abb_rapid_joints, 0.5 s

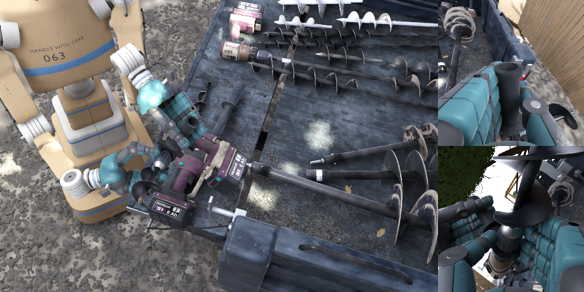R joints 34 -3 81 95 -59 73, 638 105 305, 29 92 25, 58 4 -81, 41, tips 0 -36 179, 43 31 184, 14 31 184, -14 31 184, -43 31 184. L joints 49 -6 123 -31 -105 120, 641 200 411, 87 26 -43, 42 -84 34, 21, tips 0 23 194, 43 -24 197, 14 -24 197, -14 -24 197, -43 -24 197. Torso joints 478. Camera 1325 -66 1581, -44 25 -86, 45 89 2
T_ROB_R: MoveAbsJ [33.8,-3.0,80.8,94.6,-58.7,73.1], vmax, fine, tool0;
T_ROB_R: g_MoveTo 41.4;
T_ROB_R: Set_thumb [0.0,-36.2,179.3];
T_ROB_R: Set_index [42.7,31.0,183.6];
T_ROB_R: Set_middle [14.2,31.1,183.7];
T_ROB_R: Set_ring [-14.2,31.0,183.6];
T_ROB_R: Set_little [-42.7,31.0,183.6];
T_ROB_L: MoveAbsJ [49.3,-5.5,122.6,-30.7,-105.1,120.3], vmax, fine, tool0;
T_ROB_L: g_MoveTo 21.1;
T_ROB_L: Set_thumb [0.0,23.3,193.9];
T_ROB_L: Set_index [42.7,-23.6,196.8];
T_ROB_L: Set_middle [14.2,-23.7,196.8];
T_ROB_L: Set_ring [-14.2,-23.6,196.8];
T_ROB_L: Set_little [-42.7,-23.6,196.8];
Set_torso [477.9];

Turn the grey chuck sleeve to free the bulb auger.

T_ROB_R: MoveAbsJ [33.3,-3.2,90.0,77.3,-60.0,92.9], vmax, fine, tool0;
T_ROB_R: g_MoveTo 26.6;
T_ROB_R: Set_thumb [0.0,-18.7,174.5];
T_ROB_R: Set_index [42.7,22.2,181.3];
T_ROB_R: Set_middle [14.2,21.4,180.9];
T_ROB_R: Set_ring [-14.2,22.1,181.3];
T_ROB_R: Set_little [-42.7,22.1,181.3];
T_ROB_L: MoveAbsJ [49.7,-6.9,122.5,-33.4,-103.6,118.3], vmax, fine, tool0;
T_ROB_L: g_MoveTo 6.1;
T_ROB_L: Set_thumb [1.0,-68.6,137.9];
T_ROB_L: Set_index [41.7,34.4,173.8];
T_ROB_L: Set_middle [13.2,35.1,172.8];
T_ROB_L: Set_ring [-13.2,34.7,172.9];
T_ROB_L: Set_little [-41.7,34.5,173.8];
